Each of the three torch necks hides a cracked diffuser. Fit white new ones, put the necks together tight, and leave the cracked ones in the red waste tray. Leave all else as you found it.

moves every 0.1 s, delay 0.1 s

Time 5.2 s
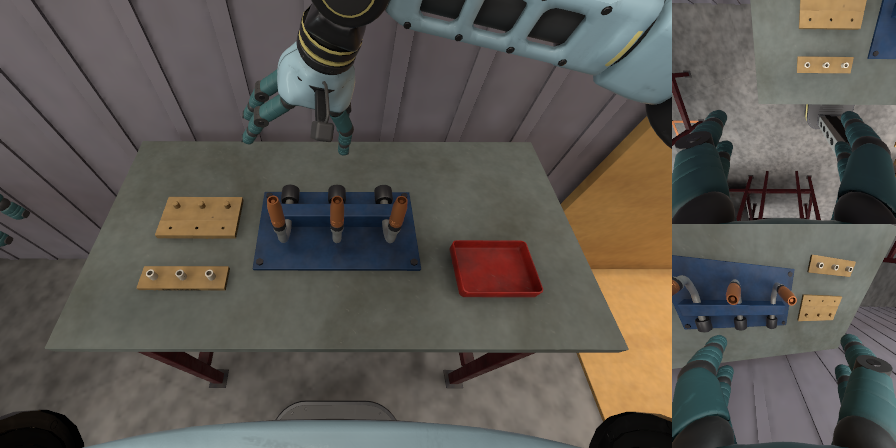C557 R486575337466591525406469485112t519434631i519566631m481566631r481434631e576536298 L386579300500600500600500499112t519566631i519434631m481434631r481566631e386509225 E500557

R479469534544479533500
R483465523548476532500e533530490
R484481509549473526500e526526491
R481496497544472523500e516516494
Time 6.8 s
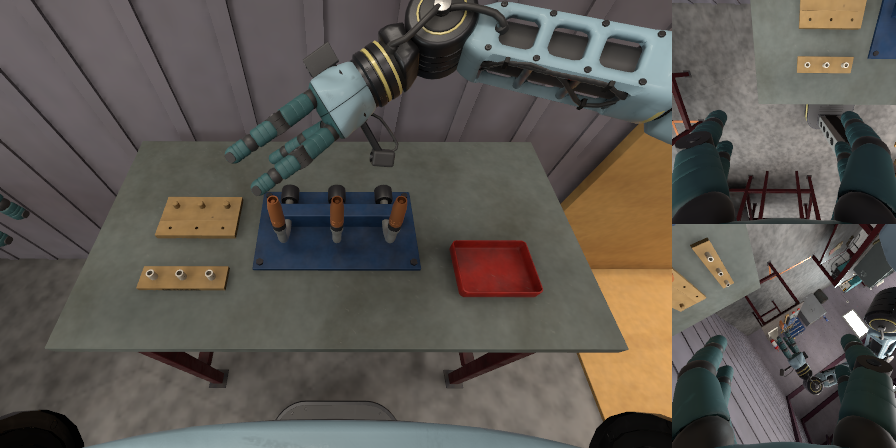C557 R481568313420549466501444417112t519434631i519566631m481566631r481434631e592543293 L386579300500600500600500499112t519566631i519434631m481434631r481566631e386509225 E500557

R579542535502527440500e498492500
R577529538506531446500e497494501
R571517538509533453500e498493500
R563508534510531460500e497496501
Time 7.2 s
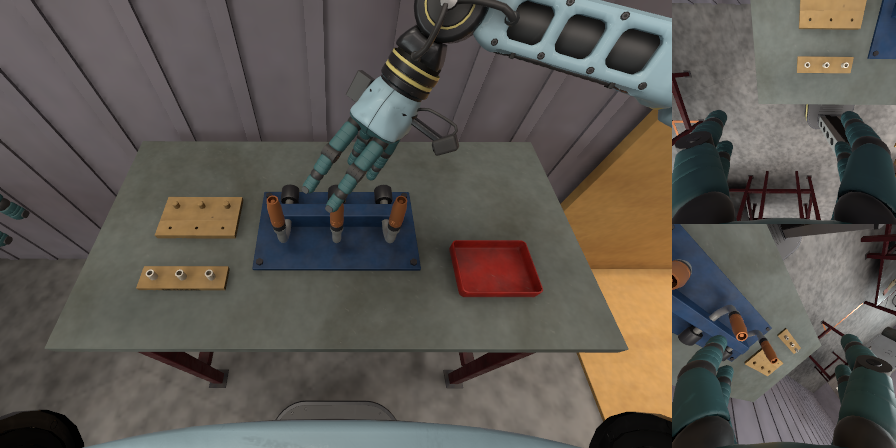C557 R506585323460589479449459425112t519434631i519566631m481566631r481434631e592542293 L386579300500600500600500499112t519566631i519434631m481434631r481566631e386509225 E500557

R553502528510528468500e497496501
R542498521509523476500e499497500
R530497515507517483500e499497500
R518497508505510490500
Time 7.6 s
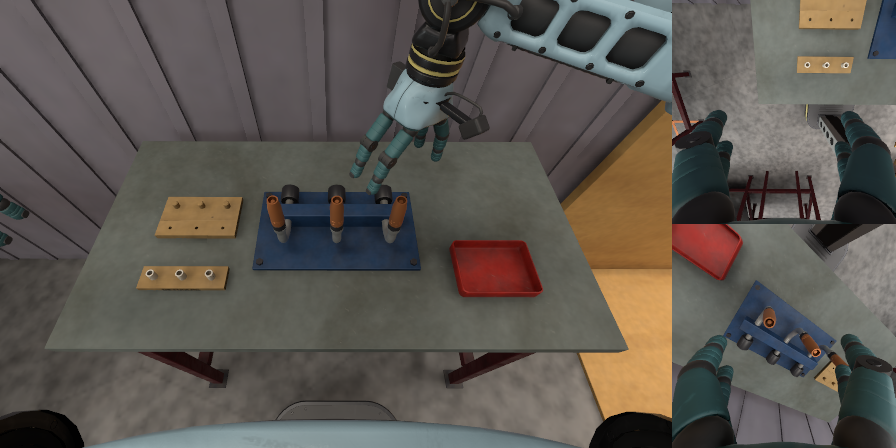C557 R524587333491600495418490443112t519434631i519566631m481566631r481434631e592540292 L386579300500600500600500499112t519566631i519434631m481434631r481566631e386509225 E500557

hold
hold
hold
hold
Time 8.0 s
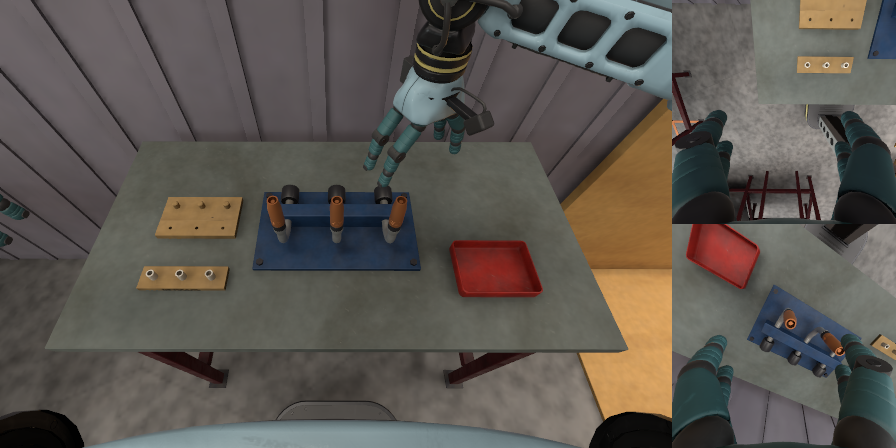C557 R529587335500600500413500451112t519434631i519566631m481566631r481434631e592540292 L386579300500600500600500499112t519566631i519434631m481434631r481566631e386509225 E500557

hold
hold
R502499498
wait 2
R502499498
hold
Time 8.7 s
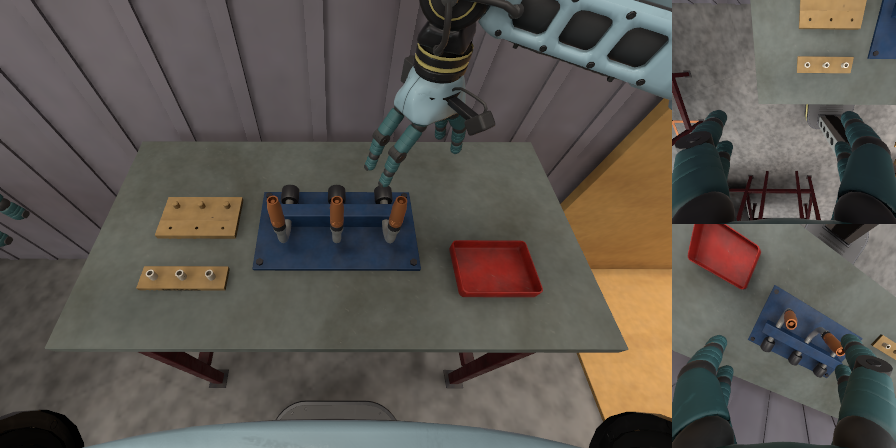C557 R529587335500600500413500451112t519434631i519566631m481566631r481434631e592540292 L386579300500600500600500499112t519566631i519434631m481434631r481566631e386509225 E500557

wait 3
L501501499500499499500
L502504499501496497500e493509500
L504509500502492493500e487519498
L507515503502488490500e480531498
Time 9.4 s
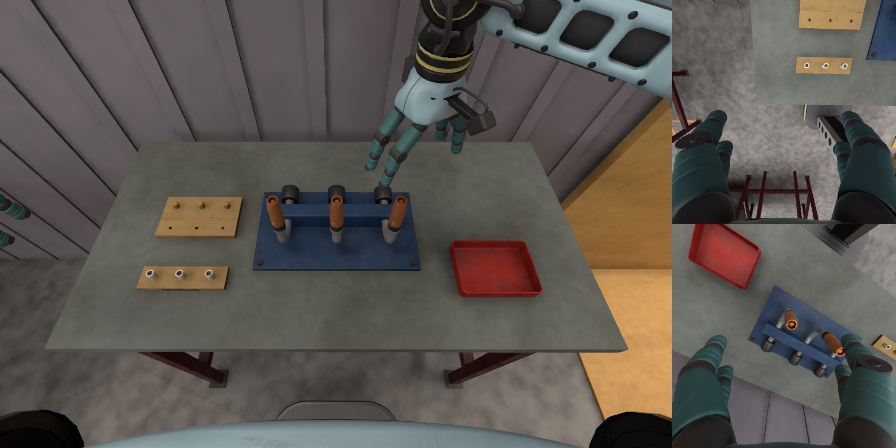C557 R529587335500600500413500451112t519434631i519566631m481566631r481434631e592540292 L386580300502600500600498501112t519566631i519434631m481434631r481566631e386509225 E500557

L512521506501485486500e475543501
L520527511500483482500e472553507
L531531517499482480500e471564515
L545532524496483479500e474570527
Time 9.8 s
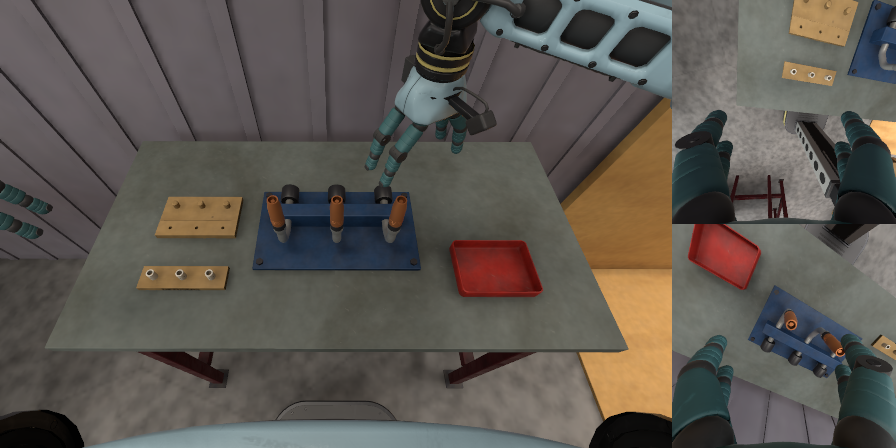C557 R529587335500600500413500451112t519434631i519566631m481566631r481434631e592540292 L391587303517598503597482517112t519566631i519434631m481434631r481566631e379521225 E500557

L560530531494486479500e479574541
L575525537491490482500e488571556
L588517539490494486500e498563571
L598508539489497492500e510550582
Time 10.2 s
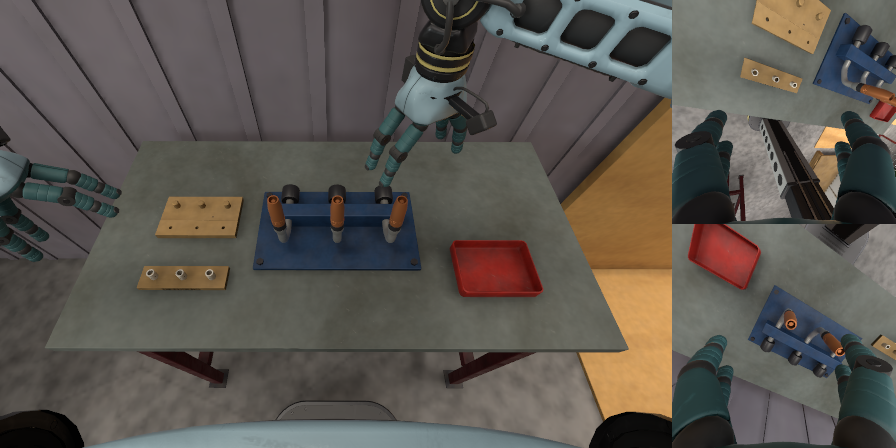C557 R529587335500600500413500451112t519434631i519566631m481566631r481434631e593540292 L410596313538592500587464534112t519566631i519434631m481434631r481566631e372543235 E500557

L603498535490500499500e522534588
L603490529492502506500e533515591
L598483521495503513500e543498589
L590480514499503518500e548482580
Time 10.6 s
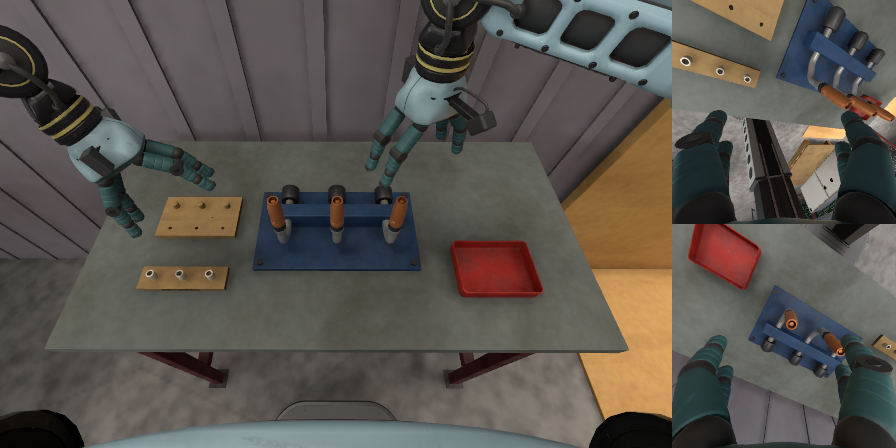C557 R529587334500600500413500451112t519434631i519566631m481566631r481434631e593540292 L441596323540591489586467538112t519566631i519434631m481434631r481566631e377557261 E500557

L578479508503502521500e552474570
L565480504506500522500e552467556
L552482502508499521500e548466543
L541485501509498519500e543467532
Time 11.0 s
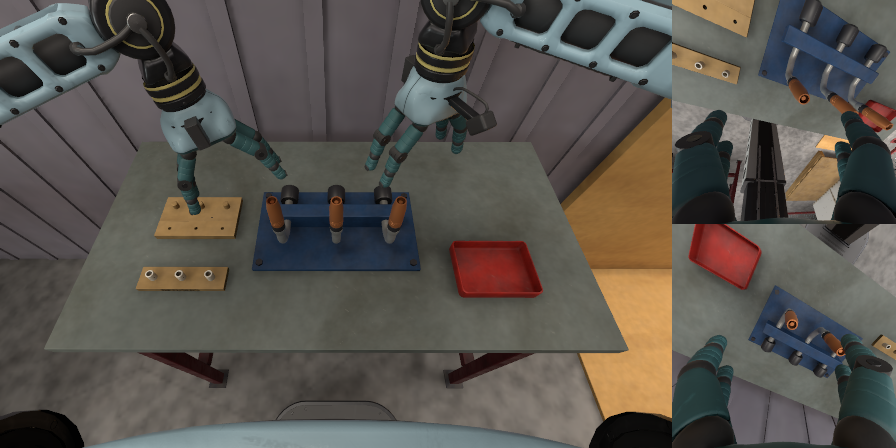C557 R529587334500600500413500451112t519434631i519566631m481566631r481434631e592540292 L464591326518598490592487536112t519566631i519434631m481434631r481566631e392550284 E500557

L529488500509498515500e535472522
L519491500507498511500
L510494499
hold
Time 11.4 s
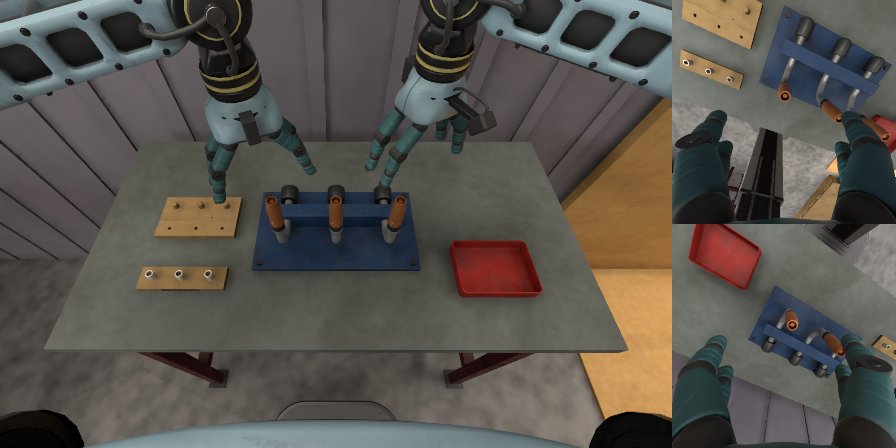C557 R529587334500600500413500451112t519434631i519566631m481566631r481434631e592540292 L473587327501600499593499537112t519566631i519434631m481434631r481566631e404541293 E500557

L501499499501500501500
hold
hold
hold
hold
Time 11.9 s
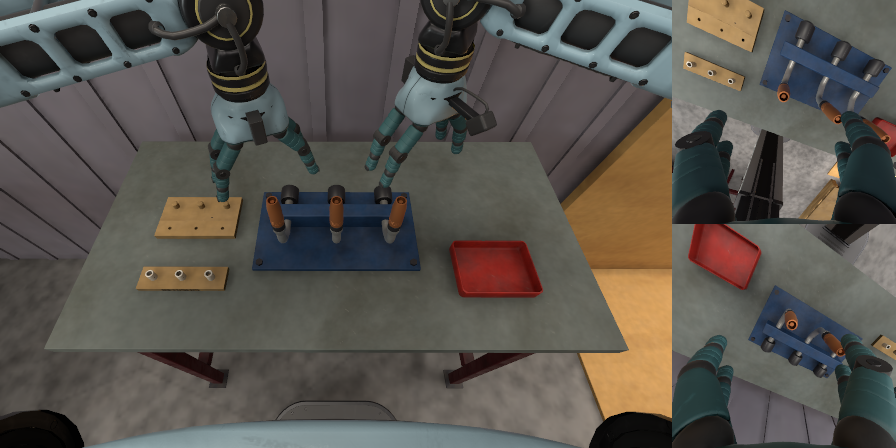C557 R529587334500600500413500451112t519434631i519566631m481566631r481434631e592540292 L474587327500600500593500537112t519566631i519434631m481434631r481566631e406540294 E500557

L500499498
L500499497
hold
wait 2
R500501499t500501500i500499500m500499500r500501500 L500501499t500499500i500501500m500501500r500499500
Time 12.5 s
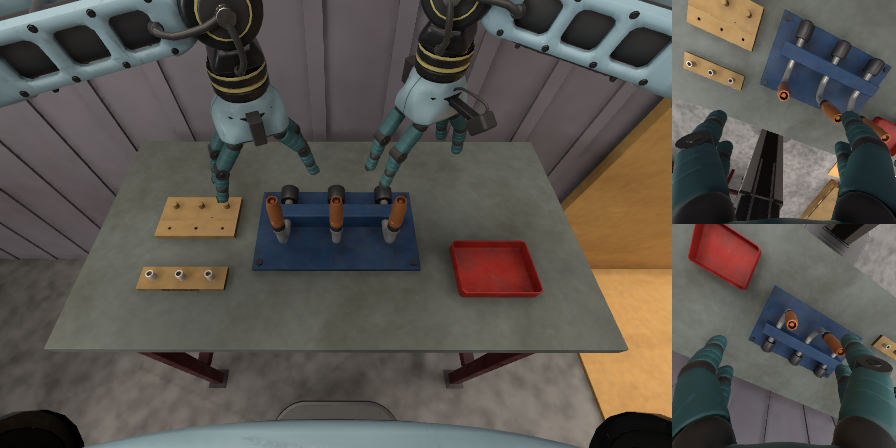C557 R529587334500600500413500451112t519434631i519566631m481566631r481434631e592540292 L474587326500600500593500537112t519566631i519434631m481434631r481566631e405540293 E500557

R500506499t500512500i500488500m500488500r500512500 L500508499t500488500i500512500m500512500r500488500
R500513499 L500518499
R500523499t500511500i500489500m500489500r500511500 L500532498t500489500i500511500m500511500r500489500
R500531499t500511499i500490499m500490499r500510499 L500543498t500489500i500511500m500511500r500489500
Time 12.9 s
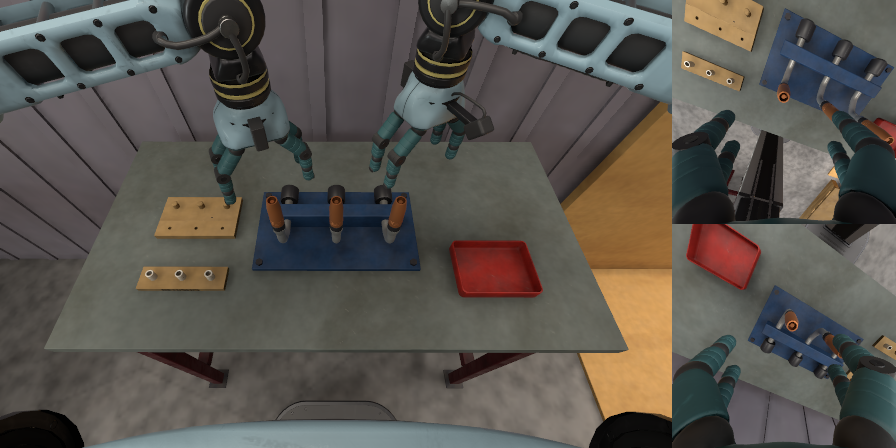C557 R529589334500600500413500451095t519445631i519556632m481556632r481444632e592540292 L474590327500600500593500537095t519555631i519444631m481444631r481556631e405541294 E500557

R500532499t500511500i500489500m500489500r500511500 L500546499t500489500i500511500m500511500r500489500
R500527498t500511500i500489500m500489500r500511500 L500545499t500489500i500511500m500511500r500489500
R500517498t500512500i500488500m500488500r500512500 L500541498t500489500i500511500m500511500r500489500
Rt500512500i500489500m500489500r500511500 L499538498t500489500i500511500m500511500r500489500
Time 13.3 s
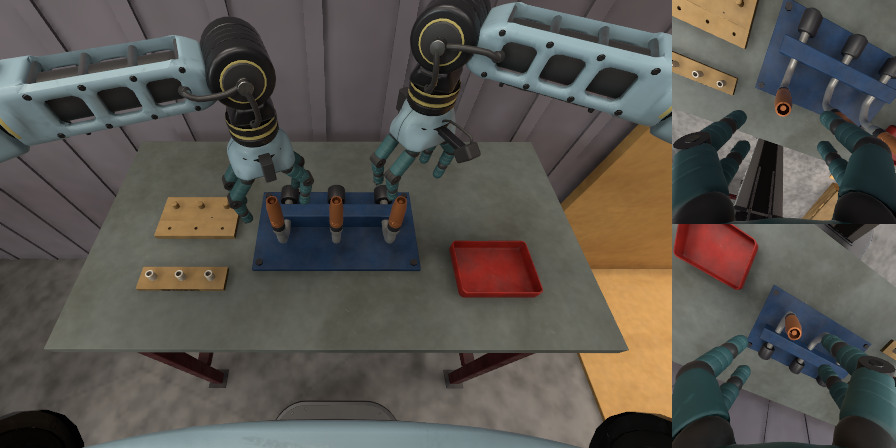C557 R529598334500600500413500451071t519457631i519545631m481545631r481455631e593544292 L474604326500600499593500537071t519543631i519455631m481455631r481545631e405546294 E500557

Rt500512500i500489500m500489500r500511500 L499533498t500490500i500511500m500511500r500489500
Rt500512500i500488500m500488500r500512500 L499529498t500495500i500505500m500505500r500495500
R500500499t500505500i500488500m500488500r500512500 L500519499t500497500i500505500m500505500r500495500
Rt500505500i500495500m500495500r500505500 Lt500496499i500505499m500505499r500495499
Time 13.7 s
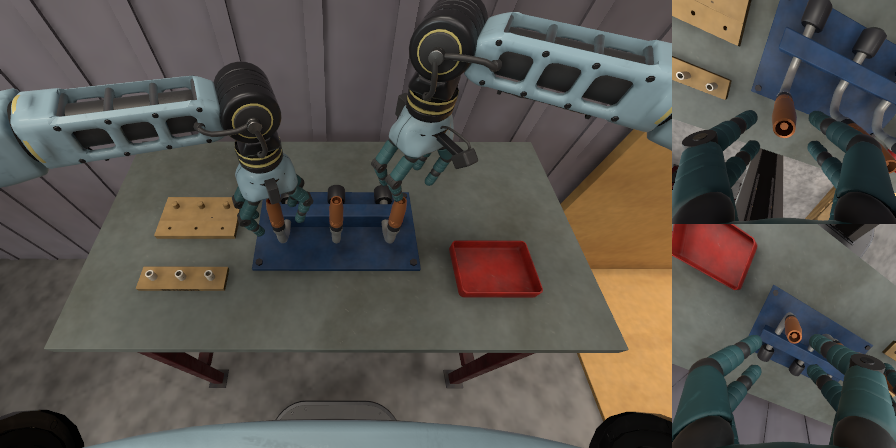C557 R529600334500600500413500451044t519472631i519532631m481532631r481468631e593545292 L474615326500600500593500537051t519533631i519465632m481465632r481535632e405551294 E500557

Rt500503500i500494500m500494500r500506500 Lt500487497i500519496m500519496r500481496
Rt500505499i500493498m500493498r500507498 Lt500495499i500507499m500507499r500493499
Rt500514496i500479494m500479494r500521494 L500500498t500503500i500498500m500498500r500502500
Rt500501500i500499500m500499500r500501500
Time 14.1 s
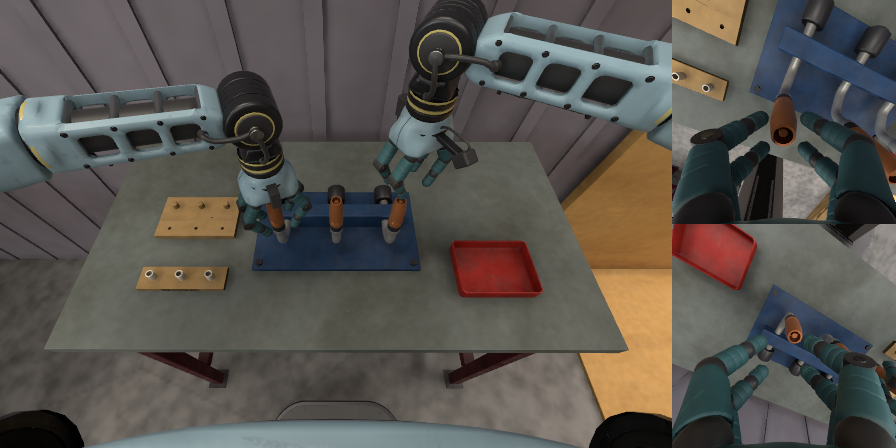C557 R529600334500600500413500451031t519476631i519524631m481524631r481476631e593545292 L474616326500600500593500537032t519524630i519477630m481477630r481523630e405552294 E500557

Rt500497501 Lt500505501
hold
R499499499
hold
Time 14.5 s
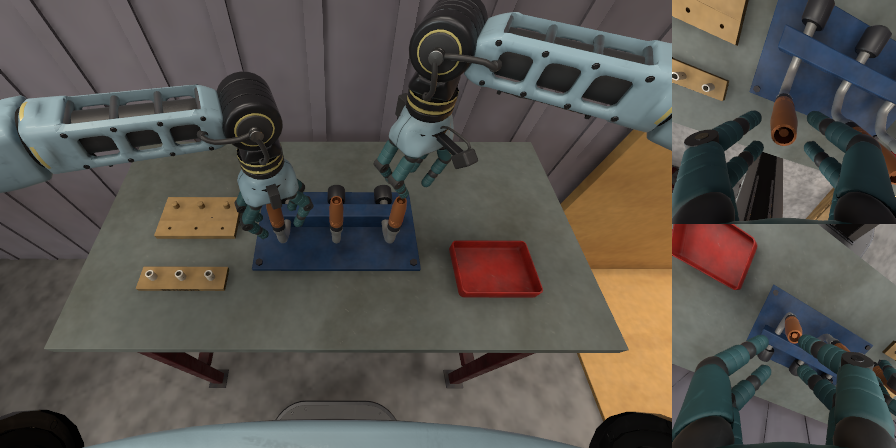C557 R529600334500600500413500451030t519476631i519523631m481523631r481477631e593545292 L474617326500600500593500537045t519531631i519469631m481469631r481531631e405553294 E500557

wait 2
L500501499t500495500i500504500m500504500r500496500
R500500499 L501502500
Lt500495500i500504500m500504500r500496500
Lt500495500i500504500m500504500r500496500
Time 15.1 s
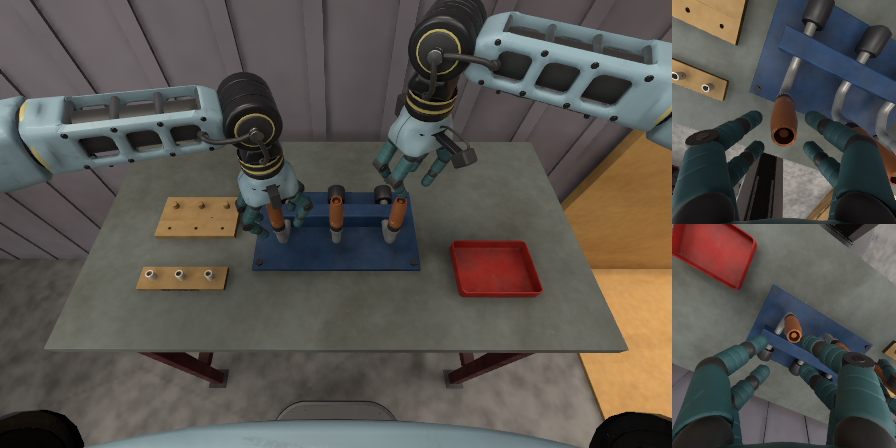C557 R529600334500600500413500451032t519476631i519524631m481524631r481476631e593545292 L474617326500600500593500537040t519528631i519471631m481471631r481529631e405553294 E500557

L500500499t500495500i500504500m500504500r500496500
Lt500495500i500504500m500504500r500496500
Lt500495500i500504500m500504500r500496500
Lt500495500i500504500m500504500r500496500
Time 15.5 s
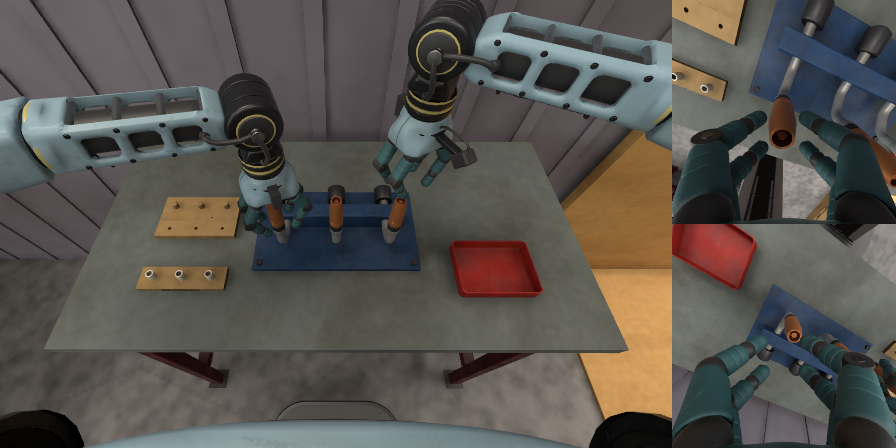C557 R529600334500600500413500451032t519476631i519524631m481524631r481476631e593545292 L474617327500600500593500537030t519522631i519475631m481475631r481525631e405553294 E500557

Lt500495500i500504500m500504500r500496500
Lt500495500i500504500m500504500r500496500
Lt500499500i500504500m500504500r500496500
Li500501500m500504500r500496500
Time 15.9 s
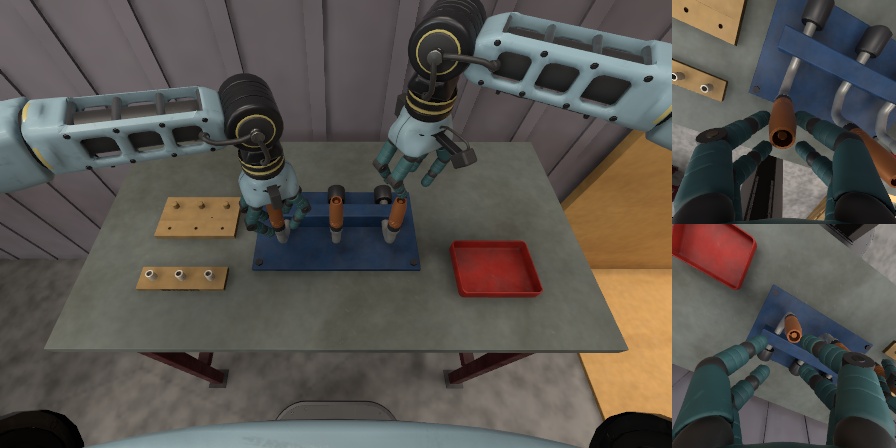C557 R529600334500600500413500451032t519476631i519524631m481524631r481476631e593545292 L474617327500600500593500537021t519517631i519480631m481480631r481520631e405553294 E500557

Lt500499499m500499500r500501500
Lt500486494i500518493m500516493r500483493
Lt500475488i500535482m500532482r500468482
Lt500468480i500544469m500541470r500459470
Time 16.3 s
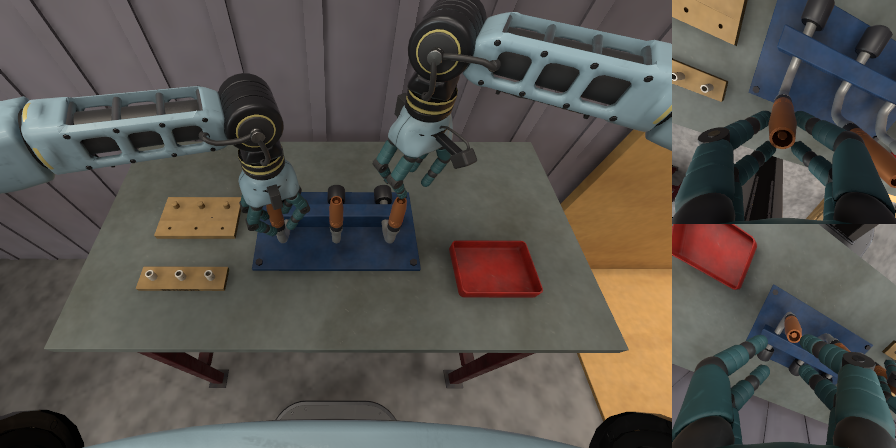C557 R529600334500600500413500451032t519476631i519524631m481524631r481476631e593545292 L474617327500600500593500537018t519516630i519481631m481488628r481512628e405553294 E500557

Lt500469482m500530478r500471478
Lt500469482i500544469r500471478
hold
L500498498
L500495498
L500491498
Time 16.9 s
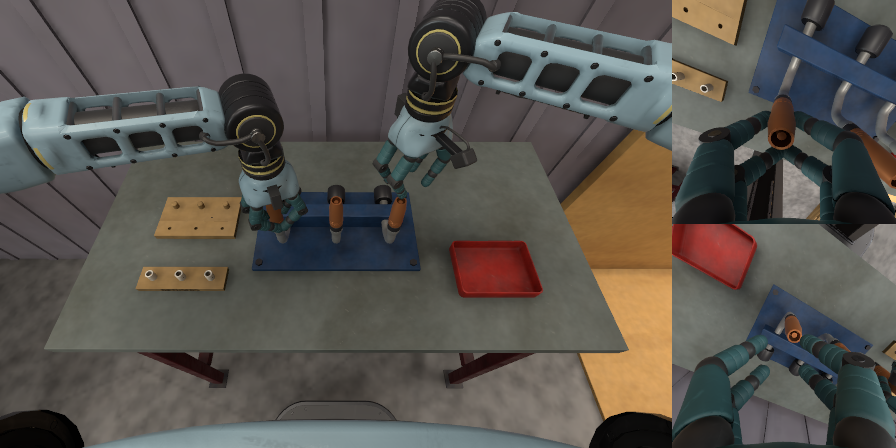C557 R529600334500600500413500451032t519476631i519524631m481524631r481476631e593545292 L474617326500600500593500537016t519514630i519482630m481495626r481505626e405553294 E500557

L500483499
L500474499
L500458498e499479499
R499499497 L498447498
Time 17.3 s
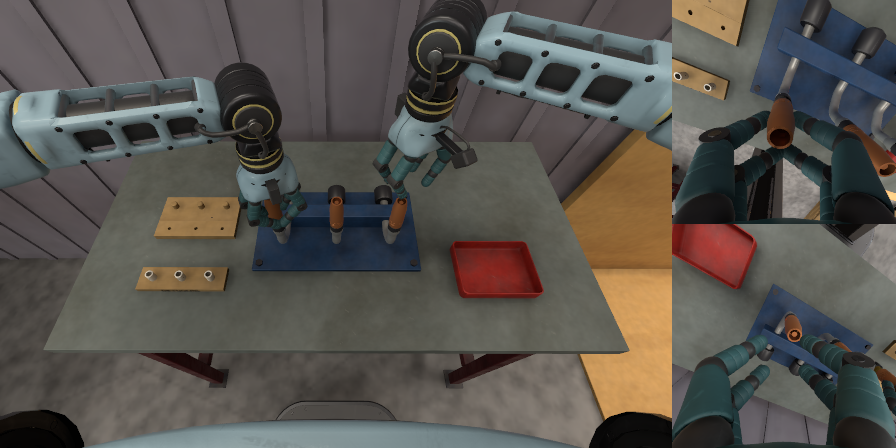C557 R529600334500600500413500451032t519476631i519524631m481524631r481476631e593545291 L474613326500600500593500537016t519514630i519482631m481495626r481505626e405552294 E500557

R492500499 L489445504
R481500500 L477451512
R465500500 L461470519
R450500499 L449490524
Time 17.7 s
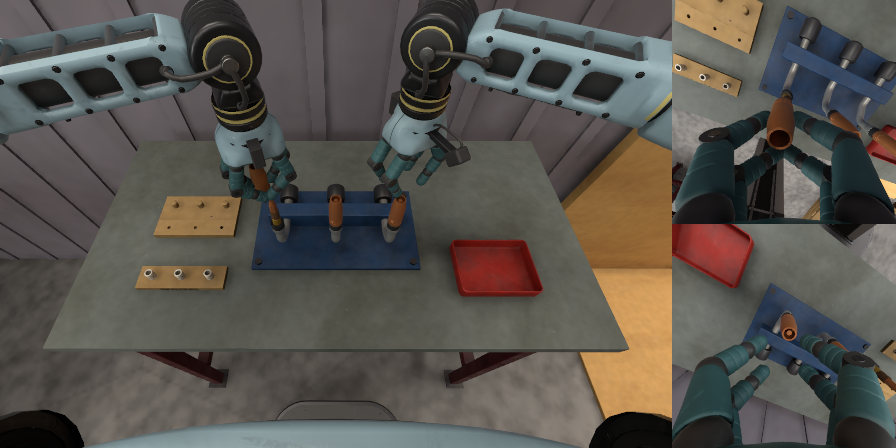C557 R525599335500600500413500451032t519476631i519524631m481524631r481476631e591545293 L470596329500600500593500537016t519514630i519482631m481495626r481505626e403544293 E500557

R440500498 L444512526t500471483i500545468
R434500498 L444527526
R433501498 L448538524
R433501498 L451543523
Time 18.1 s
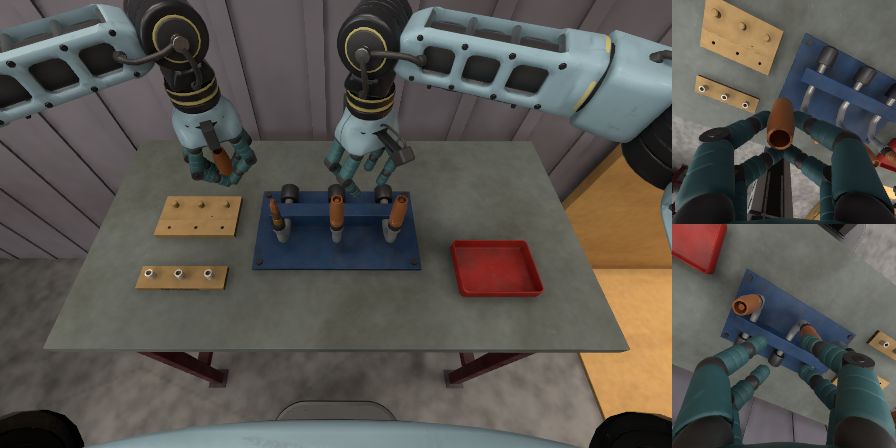C557 R508600335501600499413500451032t519476631i519524631m481524631r481476631e578545299 L454599337501600499593500537016t519514630i519482631m481495626r481505626e397545288 E500557

R434500498 L453546523
R434500498 L453546523
R437503498 L452547522
R441506498 L453547522
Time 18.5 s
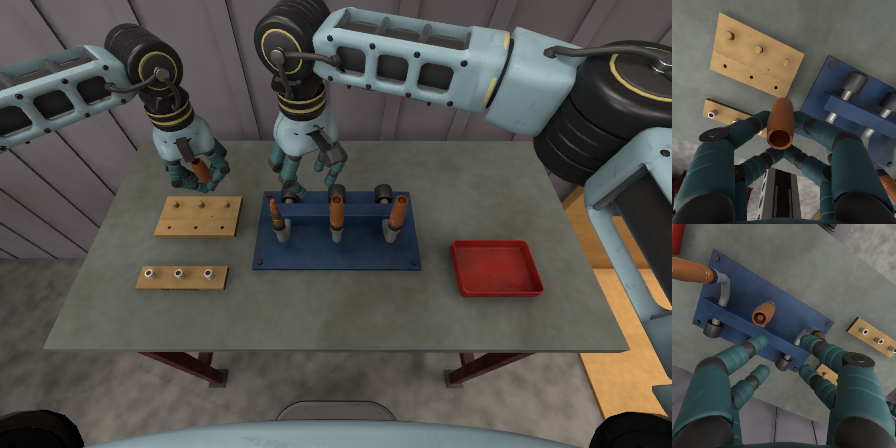C557 R487600335501600499413500451032t519476631i519524631m481524631r481476631e558545302 L439613345501600499593500537016t519514630i519482631m481495626r481505626e393551285 E500557

R453510498 L458547520e502515500
R467512499 L465546516e505514503
R482510499 L478542510
R493506499 L489535505
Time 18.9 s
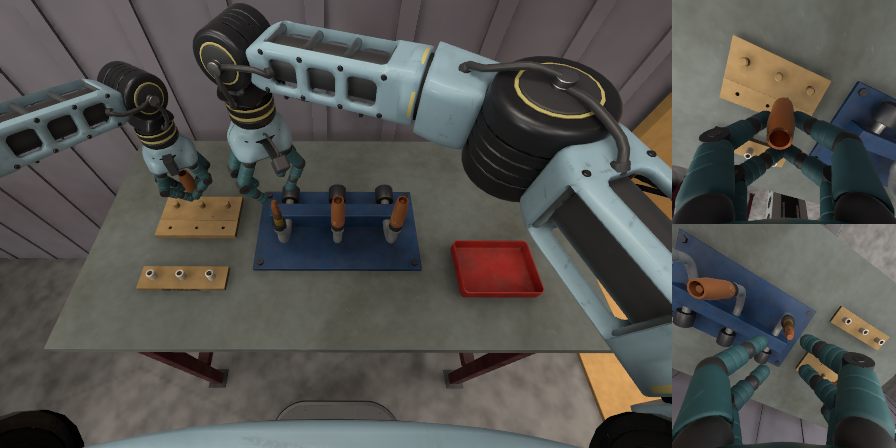C557 R472604335501600499413500451032t519476631i519524631m481524631r481476631e541547300 L426629352501600499593500537016t519514630i519482631m481495626r481505626e393556284 E500557

L497523501
hold
hold
Li500545467
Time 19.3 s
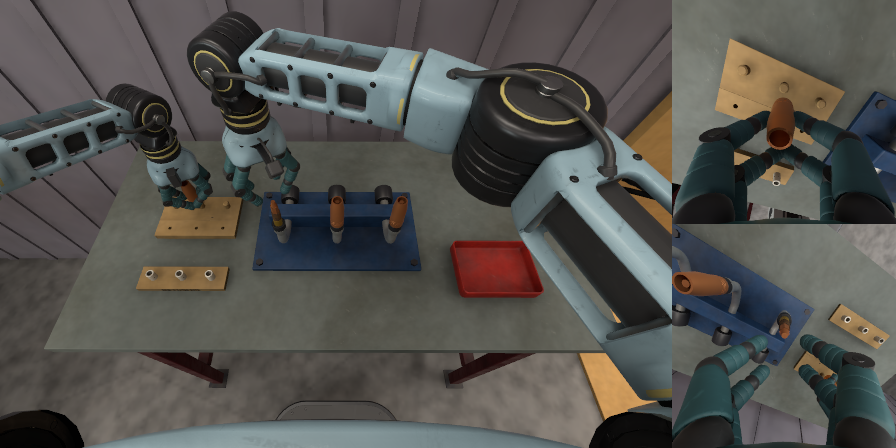C557 R470605335500600500413500451032t519476631i519524631m481524631r481476631e539548299 L424637353500600499593500537016t519514630i519482631m481495626r481505626e394559285 E500557

hold
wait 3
L502498499
R503499498
L502498499
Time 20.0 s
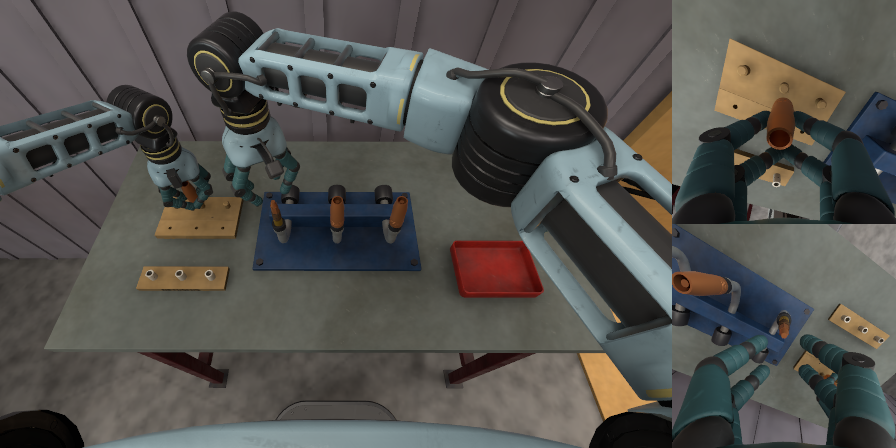C557 R470605335500600500413500451032t519476631i519524631m481524631r481476631e539548299 L424637353500600500593500537016t519514630i519482631m481495626r481505626e394559285 E500557

hold
hold
hold
R501508499t500505500i500495500m500495500r500505500 L499500504500500501500
R500516500 L498502510500500502500
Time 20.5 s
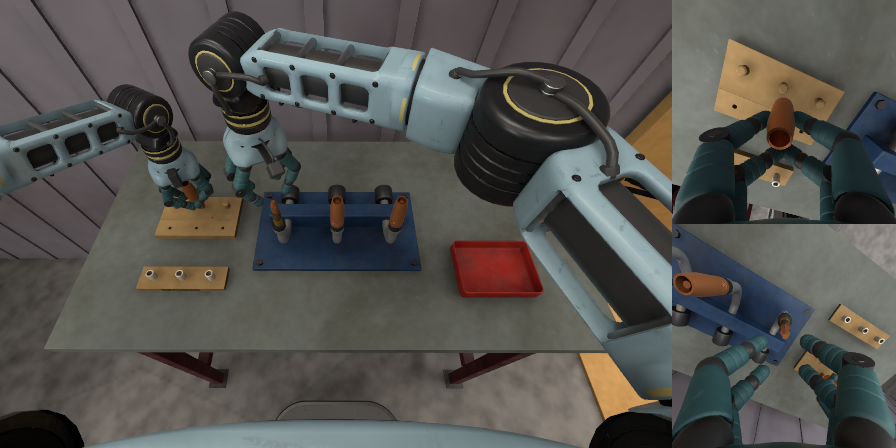C557 R471605335500600500413500451032t519476631i519524631m481524631r481476631e539548299 L424637353500600500593500537016t519514630i519482631m481495626r481505626e394559285 E500557

R500524500t500505500i500495500m500495500r500505500 L497507512
R501525499t500505500i500495500m500495500r500505500 L498513511500500502500
R502518499t500505500i500495500m500495500r500505500 L499517507
R502510498t500505500i500495500m500495500r500505500 L500519502
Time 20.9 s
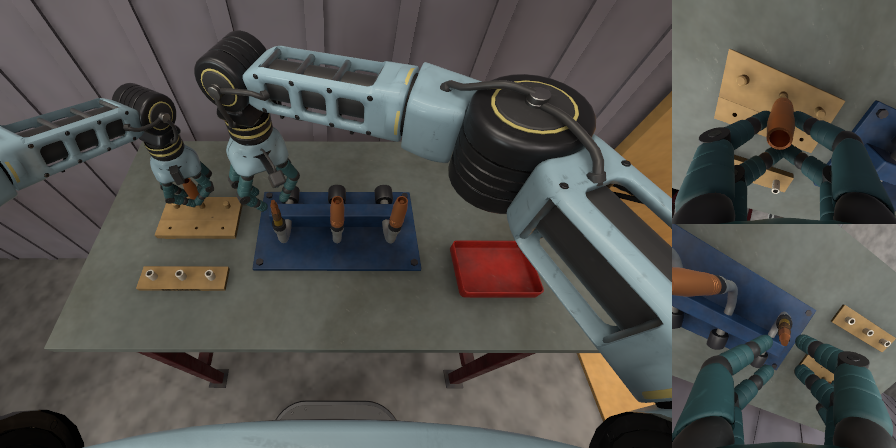C557 R470611335500600500413500451021t519482631i519519631m481519631r481481631e538551299 L423639356499600499593502538016t519514630i519482631m481495626r481505626e398561288 E500557

Rt500505500i500495500m500495500r500505500 L501517500
R501500498t500505500i500495500m500495500r500505500 L501514499
R501499498500498500500t500501500i500499500m500499500r500501500
R500499498500494500500t500508496i500486494m500487494r500513494 Lt500471484i500545466
